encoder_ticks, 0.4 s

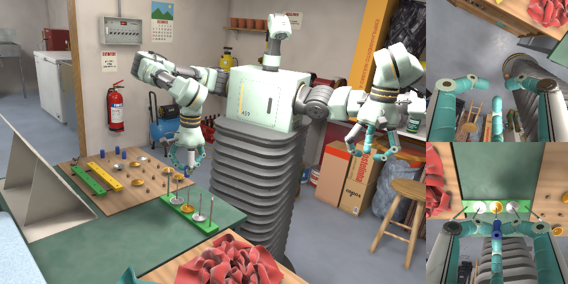R joints 104 17 -101 96 -108 98 0, 484 -33 982, -1 -1 -100, -69 -73 1, 13, tips 0 -15 132, 13 7 132, -12 7 132. L joints 149 78 -120 118 -121 140 -63, 324 422 1118, 0 0 -100, 64 -77 0, 31, tips 0 23 132, 20 -12 133, -20 -12 133. Torso joints 351. Base. Camera 1163 464 1410, -80 -49 -36, -54 84 8
3229,2242,895,3140,824,3168,2049,13,0,-15,132,13,7,132,-12,7,132,3743,2933,682,3393,672,3645,1326,31,0,23,132,20,-12,133,-20,-12,133,351,0,0,2048

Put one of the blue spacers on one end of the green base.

3216,2065,903,2946,840,3177,2028,0,0,-13,131,10,5,129,-9,5,130,3743,2932,683,3394,674,3644,1329,31,0,23,132,20,-12,133,-20,-12,133,351,0,0,2048
